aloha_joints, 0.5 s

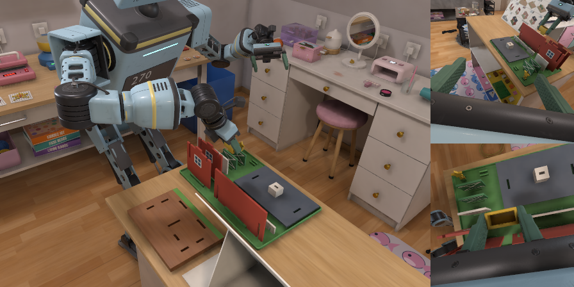R joints 122 41 -95 96 -76 59 -23, 567 -115 942, 14 49 -86, 96 -27 0, 45. L joints 19 49 31 131 -82 62 -32, 443 320 1023, 65 -70 -31, -75 -66 -9, 110. Torso joints 388. Base. Camera 1041 -848 1551, -48 66 -57, 79 61 4
[0.332, 0.861, 0.539, 2.279, -1.437, 1.083, -0.552, 1.00, 2.130, 0.720, -1.650, 1.678, -1.328, 1.033, -0.402, 0.41, 0.388, 0.000, 0.000, 0.000]

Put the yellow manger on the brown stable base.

[0.332, 0.861, 0.538, 2.279, -1.439, 1.083, -0.552, 1.00, 2.094, 0.950, -1.590, 1.612, -1.220, 1.157, -0.710, 0.32, 0.388, 0.000, 0.000, 0.000]
